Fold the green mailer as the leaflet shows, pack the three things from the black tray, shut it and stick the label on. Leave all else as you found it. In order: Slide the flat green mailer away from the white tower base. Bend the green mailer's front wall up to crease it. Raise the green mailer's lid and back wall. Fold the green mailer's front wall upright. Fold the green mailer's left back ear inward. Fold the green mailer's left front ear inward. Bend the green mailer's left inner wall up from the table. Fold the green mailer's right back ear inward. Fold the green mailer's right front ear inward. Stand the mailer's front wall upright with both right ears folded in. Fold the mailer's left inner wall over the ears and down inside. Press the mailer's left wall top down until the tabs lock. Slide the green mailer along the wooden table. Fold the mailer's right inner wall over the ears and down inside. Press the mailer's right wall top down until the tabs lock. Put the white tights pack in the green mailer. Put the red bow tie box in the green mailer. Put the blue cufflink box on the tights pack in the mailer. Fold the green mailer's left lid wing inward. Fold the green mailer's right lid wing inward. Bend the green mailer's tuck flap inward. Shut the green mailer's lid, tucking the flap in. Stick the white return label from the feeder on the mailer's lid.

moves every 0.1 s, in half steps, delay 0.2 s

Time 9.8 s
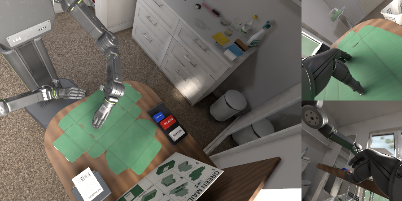C559 R449719375592536516539412474026t513520604i518558605m503559605r490559602l477561592e359686325 L477718340499600497556503583081t510512603i518411604m503408605r489410602l476412586e478671432

L455506537m501504501
Lt506497501m501504501
hold
Lm501504501
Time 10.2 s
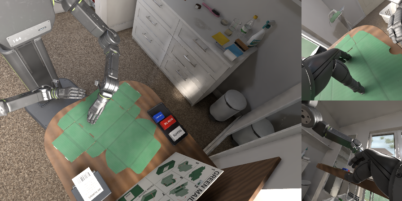C559 R449719375592536516539412474026t513520604i518558605m503559605r490559602l477561592e359686325 L471718346499600497556503583081t512511603i518411604m503410605r489410602l476412586e479673438

R498500500 L495506505t506497501
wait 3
Lm501504502
Lt504497501
Lt504496501
Lt503496501
hold
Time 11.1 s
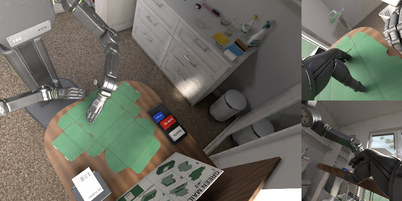C559 R449719375592536516539412474026t513520604i518558605m503559605r490559602l477561592e359686325 L470718346499600497556503583081t514510603i518411604m503410606r489410602l476412586e479673439

Lt502496501
Lt502495501m502504500
Lt502496500
Lt501497500
Lt502497500
R498500502 L486506512t502496501m500503501
L472506523t503496501
R496502501500498500500 L458508533t502496501
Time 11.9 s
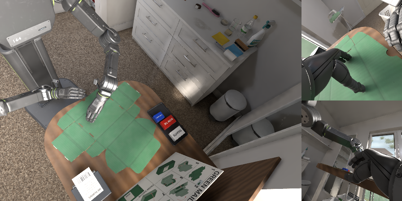C559 R449719375592536516539412474026t513520604i518558605m503559605r490559602l477561592e359686325 L470718347499600497556503583081t513509603i518411604m504411605r489410602l476412586e479673439

L451508538
R498500500 L448508540
L448508542m501501500
L448508542
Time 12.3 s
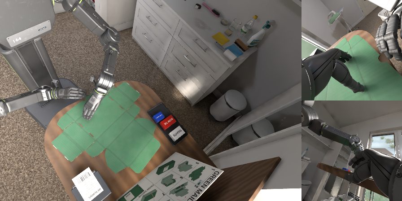C559 R449719375592536516539412474026t513520604i518558605m503559605r490559602l477561592e358686325 L463718351499600497556503583081t511508603i518411604m503412606r489410602l476412586e479675444

L448508542t506498501
L446508541t507498501
L448508542
L448508542t507497501m501501501
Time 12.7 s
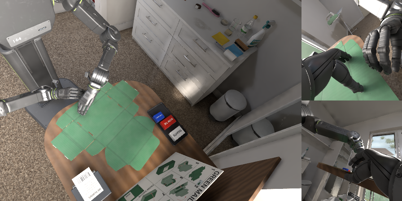C559 R449719375592536517539412474026t513520604i518558605m503559605r490559602l477561592e359686325 L456718357499600497556502583081t511508603i518411604m503411605r489410602l476412586e479677450

L448508542t507497501
L448508542m501501501
L448508542
L460508533t506497501
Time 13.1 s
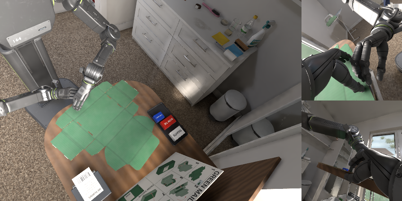C559 R449719375592536517539412474026t513520604i518558605m503559605r490559602l477561592e359686325 L448718363499600497556503583081t513509603i518411604m503410605r489410602l476412586e478678455

Lt509498501m501501500
Ri499504501m500504502
Ri499507501 L488506508
Ri499509502m500504502
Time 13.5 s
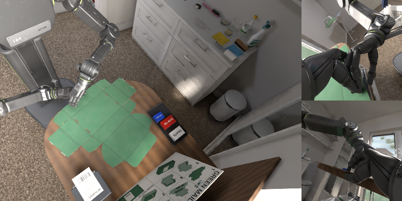C559 R448719376592536517539411474021t513520604i518552604m504556604r490559602l477561592e358686325 L445718367499600497557503582081t505508602i518411604m503410605r489410602l476412586e477679457

Ri499511502m500504502 L491506506
Ri499512503m500504502
Ri499514502l500499500
Ri499515503m500503501 L488506508500496500500
R504500499500498500500i499516502 L481506513t515498501m501502501
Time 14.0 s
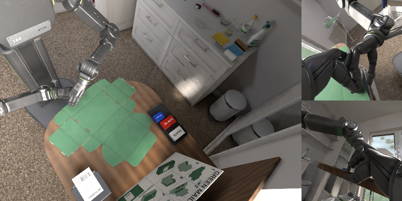C559 R448719376592536517539411475023t513520604i518552604m503559606r490559602l477561592e358686325 L444718367499600497557503582081t505508602i518411604m503410605r489410602l476412586e477679457

R502498498500496500500i499517502 L472506519
Ri499518502m500502500 L463506526
R505498495i499519502 L458506529
Ri499521502m500500499 L454506530
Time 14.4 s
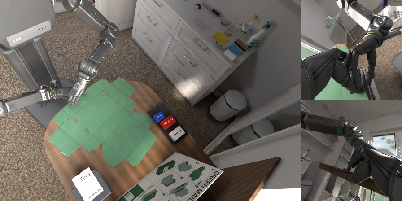C559 R447719376592535518539411475024t513520604i518552604m503561606r490559602l477560592e358686325 L443718368499600497557503582081t501507602i516410604m503410605r489410602l476412586e477679459

R514498490502498502500i499522502m500499499l500501500 L452506532
Ri499524502m500498499 L449506534t522500503i504503502
Ri498525502m500498500 L449506536t525500503i506505502
R500498500500500500500i498527502l499500499 L500498500500500500500t528496505i507510504m501505500r500504500l500503502
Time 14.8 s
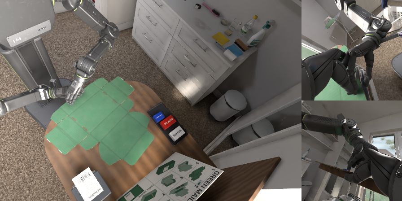C559 R445719377592535517538411475023t513520604i518552604m503560605r490559602l477561592e357687325 L440718371498600497556503583081t493506599i511407602m502410605r489410602l476412586e476680461

R502498498i497528502 Li509513505m501504500
Ri497529502 Lt531496506i508514505
Ri498528501 Lt527495505i506511503r500501500
Ri499528500l498500500 L493504507t526494504i504509502
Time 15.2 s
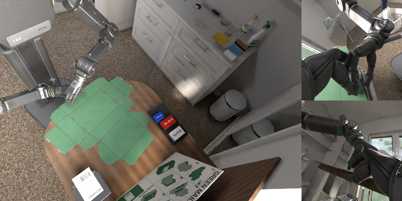C559 R445719378593534515537410475025t513520604i517556605m503559606r490559602l478560591e356687326 L440717370498600498557503582081t498509601i518414605m503414605r490414602l476415587e477680459

L493504507t526496503i503505501m500498500r500497500l500498499
Ri499527499l497500501 L501498506t526496502i502502500m500496500r500496500l500497498
Ri500527499 L514492500i502501500
Ri500527499 L530482491t526496501i501500500
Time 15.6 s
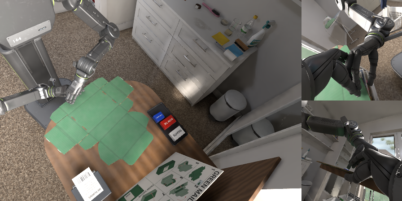C559 R444719379592535517538411476025t513520604i516557606m503559605r490559602l478560591e356687326 L441717369499600497557503582081t503511601i521416606m503412606r489411602l476414587e477680459

Ri501525499 L544476481i501499499
Ri501521499 L562470468t518497500i500497499
Ri501514499l500501500 L580470459500496502500t511497500i497494498
Ri501505499l501500500 L603478459501496504500i496493498
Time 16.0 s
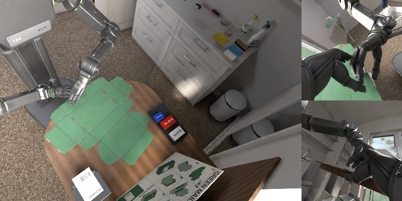C559 R445719377592535517538411476034t513520604i517575606m503559605r490559602l476560592e356687325 L448714367499600497557503582081t522510602i522418606m503410605r489410602l477415587e479677457

R500500500i500486501l501500500 L622488467503496507500t494501501
R507500495i500479500 L635496473505498509500t490502501
R514498490502498502500i500481500 L640500478506498509500t490502501
R521498487504496503500 L642502480506498509500t494502500
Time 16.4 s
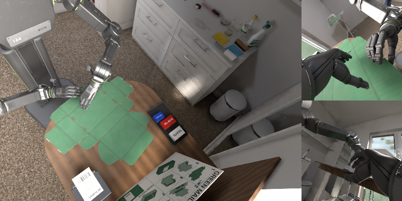C559 R446719377592535517538411475032t513520604i518569606m503559605r490559602l477561592e357687325 L465712360495600499555503583081t520509603i518411604m503410605r489410602l477414587e482673452

R521498485503496505500 L640502480506496509500t496501500
R514498488 L640504480506496509500e515454426
L633508481506498509500e512442411
R502498498 L608522485505498505500e505446412
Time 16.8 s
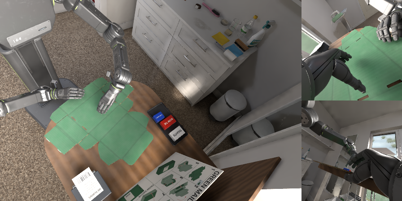C559 R449719375591536519540412475026t513520604i518559606m503559605r490559602l477561592e358685324 L488712357489599503554503584081t514511603i518411604m503410605r489410602l477414587e484668443

L577534489504498503500
L543540495
L518536501
L506524503
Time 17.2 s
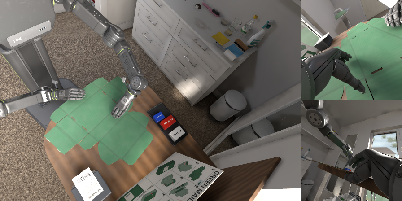C559 R449719374591537519541412474026t513520604i518559606m503559605r490559602l477561592e358685324 L503717354485599505553503585081t513511603i518411604m503410605r489410602l477414587e484661431

hold
L500518502t499500500
hold
Lm498502501
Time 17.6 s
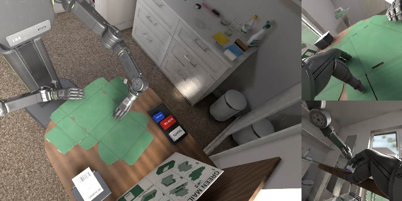C559 R449719375591536519541412475026t513520604i518559606m503559605r490559602l477561592e358685324 L504718354486599504553504585081t514511603i518411604m505409604r489410602l477414587e483661429

Lt498500500
Lt497499500
Lm497502502
R502500500 Lm496502502
Lt496499500
Lt496498500
R502500498 Lm496503502
Lm495503502
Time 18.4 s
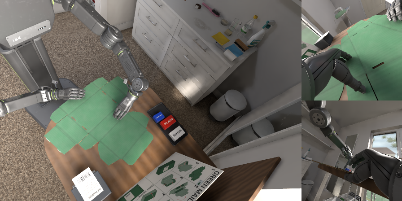C559 R449719375591536519541412475026t513520604i518559606m503559605r490559602l477561592e359685324 L503718354486599504553504585081t514512603i518411604m505409605r489410602l477413586e483661429

Lt496498501
hold
Lt495497501
R500494500 Lm495504502
R499476504501504504500
R500450502502510513500
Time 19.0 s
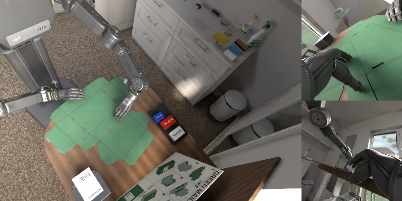C559 R449718375591537519541412475026t513520604i518559606m503559605r490559602l477561592e359685324 L503718354486599504553505585081t513511603i518411604m504410605r489410602l477413586e483661429

R509418497504516523500e482480476
R518392491506518534500e489472470
R529378483509520540500t500501500e508464465
R541374477509518542500e531458465
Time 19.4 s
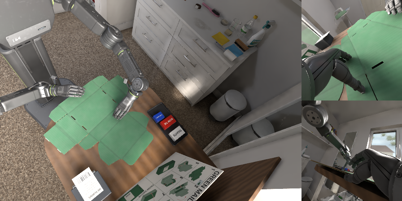C559 R450708374588545513547417469028t513519605i518559606m503559605r490559602l477561592e356683321 L503718354485599503553505585081t513511603i518411604m504410605r489410602l477413586e483661429

R550378468508516544500e557450465
R560386462506516544500t500503500e577442467 Lm495505501
R568396457506514546500t500504500e591432469 Lt496497500
R576406450504514545500e600422475
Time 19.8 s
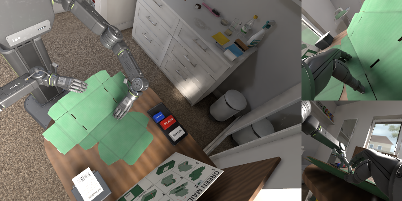C559 R457689369576564507561432460029t512517605i518559606m503559605r490559602l477561592e363675315 L503718354486599503553505585081t512511603i518411604m503410605r489410602l477413586e483661429

R583416446502512547500t500505499e600412477 L500518502
R590424441500512547500t500505499e598408485 Lt497496501
R597434436500512547500e592408494 Lt497495501m496505502
R592446439499512542500e582408498
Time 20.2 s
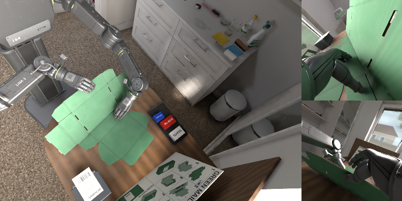C559 R469676360559581504573449454027t512520605i518559606m503559605r490559602l477561592e378662311 L503718354486599504553505585081t512512602i518411604m503410605r489410602l476413586e483661429

R565464457t501504499e557430502
R525484484500504510500e523458496 Lt497494501
R475510516502498490500e483500491 Lm497506502
R436534541503492472500e449540489 Lt498493501
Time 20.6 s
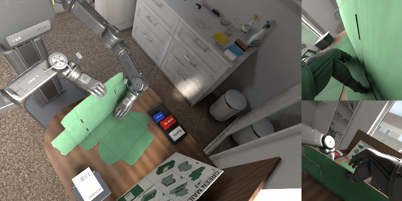C559 R480669352543590501578463450025t512521604i518559606m503559605r490559602l477561592e389650311 L503718354486599504553504584081t512511603i518411604m503409605r489410602l476413586e483661429

R413552558503488462500t501502500e427580499
R408564563501488458500t501501500 Lt498494501m497507502
R410574561499486457500 Lt498496500m497508502
R415584558498486455500t500499500 L497510504
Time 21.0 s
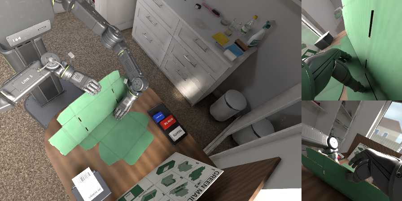C559 R469675360558582503573450453024t513522604i518559606m503559605r490559602l477561592e380659310 L504718354486599504553504585081t512510603i518411604m503409605r489410602l476413586e483661429

R421594555498484455500e402586527 L495480507
R428600550497484459500t500499500e409572531 L494448511
R442602541496486467500t500499501e430556530 L497416520500496500500t500499501m499508501e535466555
R453598534496490477500e448544529 L497400530495490503500t502502501m501498499e538460570
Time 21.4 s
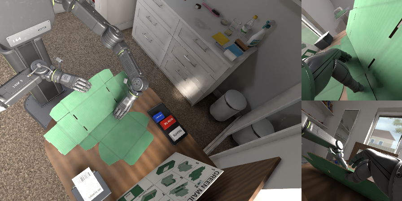C559 R458689368575566507562433459025t513521604i518559606m503559605r490559602l477561592e365674314 L504716355486599505553503585081t511507603i518411604m501415607r489410602l476413586e484661432

R463596528495492483500t499499500e467538529 L505408543489478506500t502503501m502495499
R472594523497494485500e477534528 L515424553482468509500t501503500m502494499
R474592520497494485500e485532530 L524442559478460510500
R468582519496494487500 L530454560476458512500e498514613
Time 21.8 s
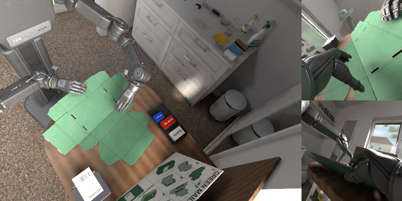C559 R452704373582556509555425464026t513520605i518559606m503559605r490559602l477561592e358681319 L504701360484599499545508589081t512509604i518411604m502412606r489410602l476413586e490656445

R451554524 L530462558474456512500
R441514524498500500500 L531466556474456512500
R452462520496504513500 L534470549474456512500
R478422508494508525500t500504500i500495500m500496500r500496500l500496500e493482483 L535474541474456512500
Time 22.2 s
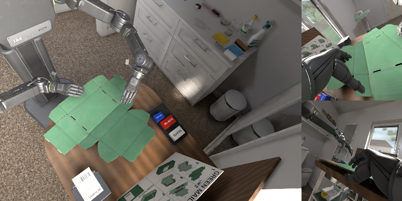C559 R446713376585552510552421467026t512520604i518559606m503559605r490559602l477561592e354684323 L510694368480596481521523595081t512510603i518411604m503410606r489410602l476413586e490658463

R520412491490510533500t500505500i500493500m500495500r500495500l500495500e527476476 L540480529474458512500
R555428475488508534500i500493500m500495500r500494500l500495500e557472476 L544486518472458509500
R586462462485504530500t500504500i500493500m500494500r500494500l500494500e573472480 L550490503472458509500
R599494457486502524500t500504500i500493500m500494500r500494500l500494500e575474487 L553494487472458509500
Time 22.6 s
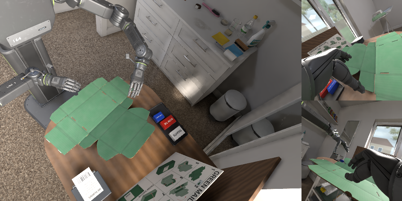C559 R446702376576565504562429467017t512524604i518553606m503554605r490554602l477556592e356681320 L516690373481591463497537593081t512510603i518411604m503410606r489410602l476413586e488659474

R595524456487500518500t500504500i499493499m500494499r500494500l500494500e566480495 L557500474470458509500
R580544461487500514500t500504500i499493499m500494499r500494500l500494500e552488503 L559502464470458509500
R558558468490500510500t500504500m500495500r500494500l500494500e537498509 L563508456470458509500
R541562477493500507500t500504500i500497500m500496500r500495500l500495500e524506512 L563508452470458509500
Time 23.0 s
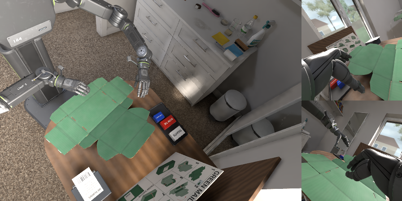C559 R461704369568573498570434472005t513528604i517545605m503547605r489547603l477549592e367678318 L525690369487582445474551582081t512510603i518411604m503410606r489410602l476413586e486663474

R523560486t500505500m500496500e514512515 L562510448470458509500
R510554492t500505500e505514515 L557508453472460507500
R503550496t500505500e502514514 L538504466481472503500
R498544500t501507497i500495498m500498499 L519502483490484500500
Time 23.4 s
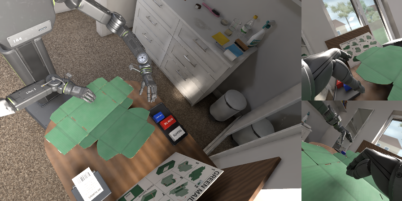C559 R467714365566575495572436474000t512533605i517543606m503542605r489542603l477544592e370679320 L536691361497572430454561565081t512510603i518411604m503410606r489410602l476413586e484670466

R498530502t502513495i499492497m500497499
Rt502515494i499489496m501496498 L498500498
Rt502515494i498485494m501493498r500496500l500496500
R500514498500500502500t501508496i499488495m501494498r500498499
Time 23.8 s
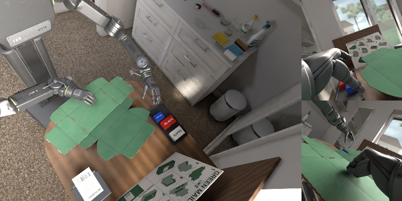C559 R466718366566575495571435474000t513539603i518544606m503543605r489542603l477544592e369681322 L539691359501569427450563559081t512510603i518411604m503410606r489410602l476413586e483671463

Rt501503499i498492497m500496499
R500514498r501497499
Rt502503499r501498499
L504516489497500495500
Rr500498499 L509538473494502487500
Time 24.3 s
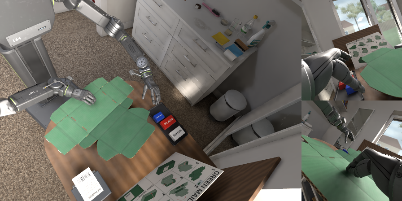C559 R466718366566575495572435475000t511540603i519540605m503543605r489542603l477540592e369681322 L539691359501569427450563559081t512510603i518411604m503410606r489410602l476413586e483672463

L512556457493502484500
L509564449493500484500
L508564443
L505562438
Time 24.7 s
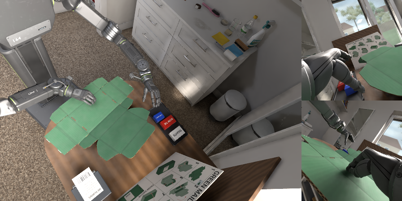C559 R466718366566575495572435475000t511540603i519540605m503543605r489542603l477540592e369681322 L540696354505566425454568557081t512510603i518411604m503410606r489410602l476413586e477678451

L503554436502500500500
L499546435505500507500
L493522450509500518500
L485496471513500529500
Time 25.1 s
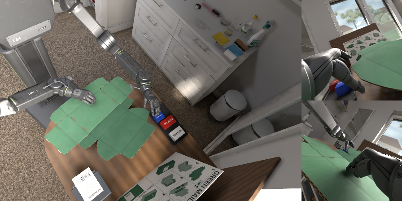C559 R466718366566575495572435475000t511540603i519540605m503543605r489542603l477540592e369681322 L542705346507565424456570556081t512510603i518411604m503410606r489410602l476413586e475678438

L477478492515502539500t501500500
L471472505516502546500t502500500
L468478511516502549500t503500500e542470560
L467484514516502549500e540464552
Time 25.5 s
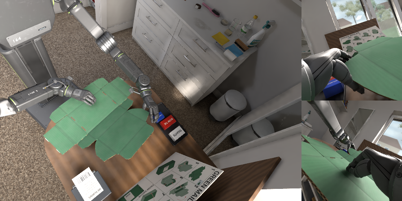C559 R466718365566575494572435475000t511540603i518540605m503543605r489542602l477540592e369681322 L539706340495570429446558561081t511511603i518411604m503410606r489410602l476413586e478673436

L467490514516500549500t504501500
L465492514516498549500t504501500
L465496514518496548500t504501500
L467498514520494546500t504501500
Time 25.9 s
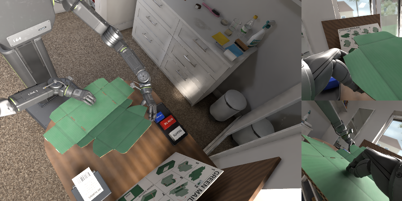C559 R466718365566575494572435475000t511540603i518540605m503543605r489542602l477540592e369681322 L534703343475572435434537566081t511510603i518411604m503410606r489410602l476413586e484668443

L467502516525492545500
L467504516527490543500
L465504516529490542500
L466504518529490542500
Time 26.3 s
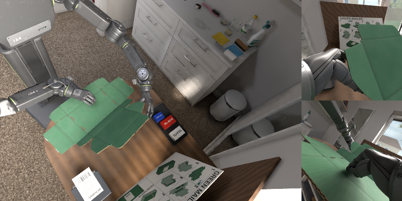C559 R466718365566575494572435475000t511540603i518540605m503543605r489542602l477540592e369681322 L529703346458570442426511567081t513511603i518411604m503410606r489410602l476413586e487663447

L460504517527490541500
L453504512525492541500t501500499
L450510507525492543500t501501499e507480495
L452516506525492543500
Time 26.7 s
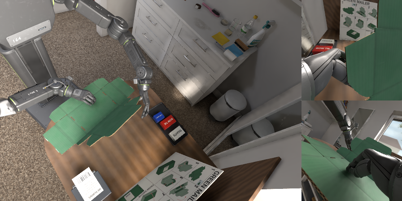C559 R466718365566575494572435475000t511540603i518540605m503543605r489542602l477540592e369681322 L523703349445568451423484562081t514509604i518411604m503410606r489410602l476413586e490659448

L463516504518494534500t502504499
L477510502513496521500t501504499
Lt500505498
Lt500505498
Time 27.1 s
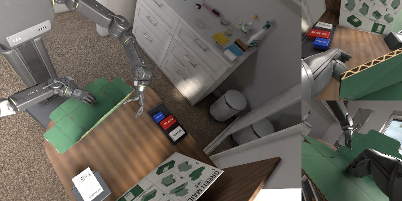C559 R466718365566575494572435475000t511540603i518540605m503543605r489542602l477540592e369681322 L516705350434560456427460556081t514506604i518411604m503410606r489410602l476413586e490657446

Lt500504498
hold
Lt502503499
L496502497500502500500t501503499
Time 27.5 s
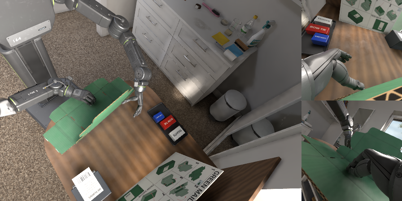C559 R466718365566575494572435475000t511540603i518540605m503543605r489542602l477540592e369681322 L515706350432560457428457554081t514506603i518411604m503410606r489410602l476413586e490657446

L491506492499504504500t498503499
L484512489501508504500t502504499
L477516492502510502500t502504499
L478518498501510496500
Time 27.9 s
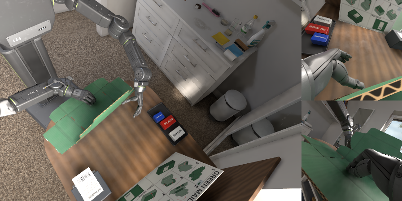C559 R466718365566575494572435475000t511540603i518540605m503543605r489542602l477540592e369681322 L514706350431559458429456555081t514505603i518411604m503410606r489410602l476413586e490657444

L480512500500510488500t499505499
L481506503497512481500t498505498
L484502501496514477500t495506498
L483500503494514475500t498505499
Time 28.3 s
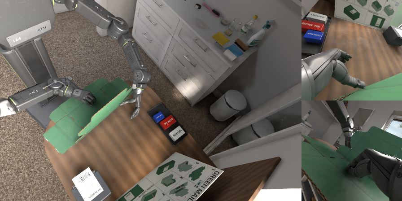C559 R466718365566575494572435475000t511540603i518540605m503543605r489542602l477540592e369681322 L511708349430561462431457559081t517505604i518411604m503410606r489410602l476413586e489658445

L479500506488518474500t497503499
L472498509482520475500t495500500
L465498514478522476500t496498501
L460502517478520478500t494497501
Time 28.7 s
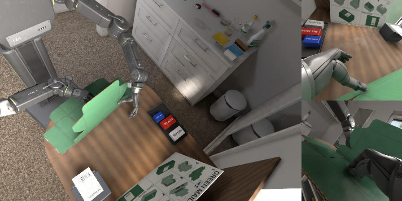C559 R466718365566575494572435475000t511540603i518540605m503543605r489542602l477540592e369681322 L509708350435568465432468566081t519511601i518411604m503410606r489410602l476413586e490658448

L462508520479518480500t496496502
L462514520483516483500t494495501
L466518518484516485500t496495502
L471520517486514487500t494495502
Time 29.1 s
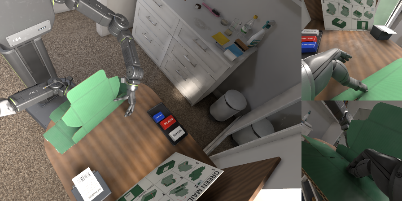C559 R466718365566575494572435475000t511540603i518540605m503543606r489542602l477540592e369681322 L503708353439571464436483575081t520512601i518411604m503410606r489410602l476413586e489661456

L477518514486510489500t496495502
L482516511488506490500t495495501
hold
L491512505493502495500t494497501
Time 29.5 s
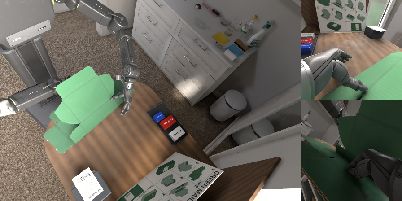C559 R466718365566575494572435475000t511540603i518540605m503543606r489542602l477540592e369681322 L499710355440571463441492580081t520510602i518411604m503410606r489410602l476413586e488664460

Lt495498501
Lt493498501
Lt495499501
Lt493499500
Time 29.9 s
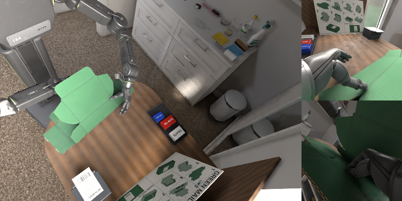C559 R466718365566575494572435475000t511540603i518540605m503543606r489542602l477540592e369681322 L498710356441571462442495581081t521508602i518411604m503410606r489410602l476413586e487664461

Lt495499500
Lt493499500
Lt495499501
Lt493499501
